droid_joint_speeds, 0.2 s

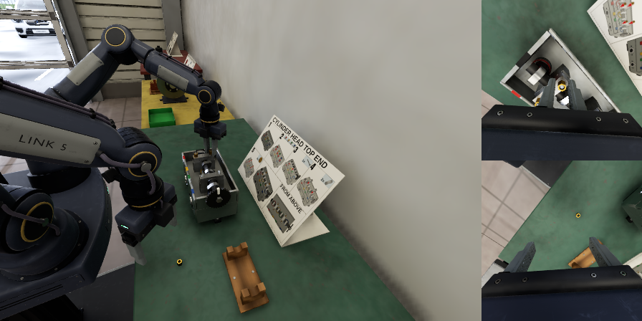R joints -61 -5 -67 131 -31 53 64, 292 -280 206, 0 0 -100, 76 65 0, 93. L joints -4 53 25 76 -42 69 -103, 546 58 168, 0 0 -100, 58 -82 0, 21. Torso joints 578. Base. Camera 297 -611 629, 41 71 -58, 88 -46 5

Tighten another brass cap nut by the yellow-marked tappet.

[0.00, 0.00, 0.00, 0.00, 0.00, 0.00, 0.00, 0.15, -0.22, -0.07, -0.40, 0.00, 0.32, -0.14, 1.83, 0.81, 0.000, 0.000, 0.000, 0.00]
